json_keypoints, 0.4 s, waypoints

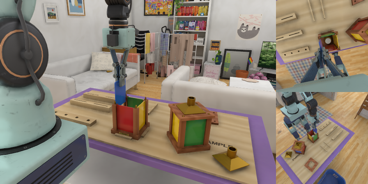R 421 8 202, 0 0 -100, 1 -100 0, 2. Base. Camera -166 -337 406, 85 40 -34, 42 -91 0
{"arm": {"points": [420.6, 7.2, 321.6, 420.7, 18.5, 201.6, 420.9, -3.2, 201.5]}, "base": [0.0, 0.0, 0.000]}

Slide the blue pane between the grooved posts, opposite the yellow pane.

{"arm": {"points": [420.9, 7.3, 268.7, 421.2, 17.7, 148.7, 421.4, -2.3, 148.6]}}
